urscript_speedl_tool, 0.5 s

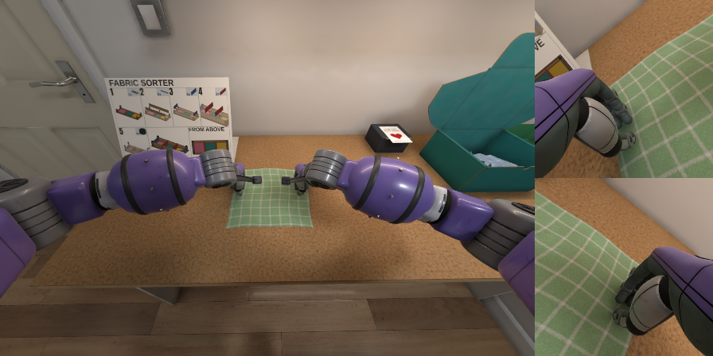R 105 449 379, -1 100 1, -1 -1 100, 9, tips 16 38 122, 21 60 124, 4 64 124, -13 62 122. L -89 448 380, 0 100 1, 1 1 -100, 12, tips 16 -36 123, 21 -62 125, 4 -65 125, -12 -61 122. Base. Head 0 46. Camera 463, 0 72 70, 100 0 0

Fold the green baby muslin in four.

speedl(in_tool([0.000, 0.000, 0.000, 0.00, 0.00, 0.00]), a=5) # right
rq_move(186) # right
set_thumb([-0.001, -0.005, 0.002]) # right
set_index([0.000, 0.004, 0.001]) # right
set_middle([0.000, 0.000, 0.000]) # right
set_ring([0.000, 0.000, 0.000]) # right
speedl(in_tool([0.000, 0.000, 0.000, 0.00, 0.00, 0.00]), a=5) # left
rq_move(212) # left
set_thumb([0.000, 0.005, 0.002]) # left
set_index([0.000, -0.003, 0.000]) # left
set_middle([0.000, -0.003, 0.003]) # left
set_ring([0.000, 0.003, 0.000]) # left
set_base([0.000, 0.000, 0.000])
set_head([0.00, 0.00])
